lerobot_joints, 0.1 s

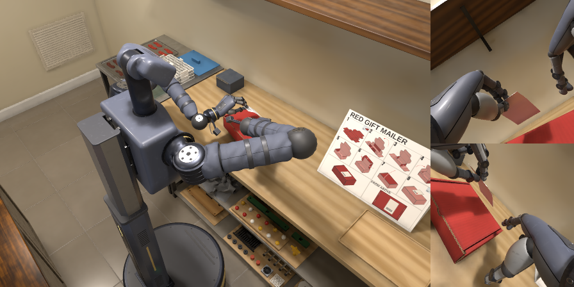R joints 103 37 -124 123 27 -55 97, 516 -78 925, 20 6 -98, 92 32 21, 96, tips 15 -12 123, 24 106 124, 7 106 125, -10 40 66, -21 39 60. L joints 71 38 -112 121 -43 -85 110, 549 68 981, 87 -16 -47, -46 9 -88, 0, tips 15 -41 123, 23 -52 125, 6 -52 125, -10 -43 56, -22 -42 51. Torso joints 688. Base. Camera -295 -849 1975, 42 58 -70, 78 -62 -5
{"right_j1.pos": 102.6, "right_j2.pos": 36.9, "right_j3.pos": -123.6, "right_j4.pos": 123.1, "right_j5.pos": 26.8, "right_j6.pos": -54.9, "right_j7.pos": 96.9, "right_grip.pos": 100, "right_thumb_x.pos": 14.9, "right_thumb_y.pos": -12.0, "right_thumb_z.pos": 122.7, "right_index_x.pos": 24.1, "right_index_y.pos": 106.2, "right_index_z.pos": 124.1, "right_middle_x.pos": 6.5, "right_middle_y.pos": 106.1, "right_middle_z.pos": 125.2, "right_ring_x.pos": -9.7, "right_ring_y.pos": 40.4, "right_ring_z.pos": 66.0, "right_little_x.pos": -21.4, "right_little_y.pos": 38.7, "right_little_z.pos": 59.7, "left_j1.pos": 71.0, "left_j2.pos": 37.7, "left_j3.pos": -111.9, "left_j4.pos": 120.8, "left_j5.pos": -43.2, "left_j6.pos": -84.6, "left_j7.pos": 110.3, "left_grip.pos": 0, "left_thumb_x.pos": 14.9, "left_thumb_y.pos": -41.4, "left_thumb_z.pos": 123.4, "left_index_x.pos": 23.5, "left_index_y.pos": -52.4, "left_index_z.pos": 124.6, "left_middle_x.pos": 6.2, "left_middle_y.pos": -51.7, "left_middle_z.pos": 125.1, "left_ring_x.pos": -10.1, "left_ring_y.pos": -43.4, "left_ring_z.pos": 55.5, "left_little_x.pos": -21.9, "left_little_y.pos": -41.7, "left_little_z.pos": 50.7, "t1.pos": 688.1, "forward.pos": 0.0, "left.pos": 0.0, "turn_left.pos": 0.0}

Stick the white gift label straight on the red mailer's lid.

{"right_j1.pos": 102.7, "right_j2.pos": 36.7, "right_j3.pos": -123.5, "right_j4.pos": 123.2, "right_j5.pos": 27.1, "right_j6.pos": -55.1, "right_j7.pos": 96.9, "right_grip.pos": 100, "right_thumb_x.pos": 14.9, "right_thumb_y.pos": -12.1, "right_thumb_z.pos": 122.6, "right_index_x.pos": 24.0, "right_index_y.pos": 106.3, "right_index_z.pos": 124.5, "right_middle_x.pos": 6.5, "right_middle_y.pos": 106.2, "right_middle_z.pos": 125.2, "right_ring_x.pos": -9.7, "right_ring_y.pos": 40.4, "right_ring_z.pos": 66.0, "right_little_x.pos": -21.2, "right_little_y.pos": 38.7, "right_little_z.pos": 59.7, "left_j1.pos": 70.7, "left_j2.pos": 34.2, "left_j3.pos": -111.2, "left_j4.pos": 120.1, "left_j5.pos": -42.0, "left_j6.pos": -86.6, "left_j7.pos": 108.6, "left_grip.pos": 0, "left_thumb_x.pos": 15.0, "left_thumb_y.pos": -53.4, "left_thumb_z.pos": 119.0, "left_index_x.pos": 22.0, "left_index_y.pos": -45.8, "left_index_z.pos": 121.8, "left_middle_x.pos": 5.6, "left_middle_y.pos": -44.6, "left_middle_z.pos": 121.5, "left_ring_x.pos": -10.2, "left_ring_y.pos": -43.7, "left_ring_z.pos": 55.3, "left_little_x.pos": -21.2, "left_little_y.pos": -40.9, "left_little_z.pos": 51.3, "t1.pos": 687.0, "forward.pos": 0.0, "left.pos": 0.0, "turn_left.pos": 0.0}
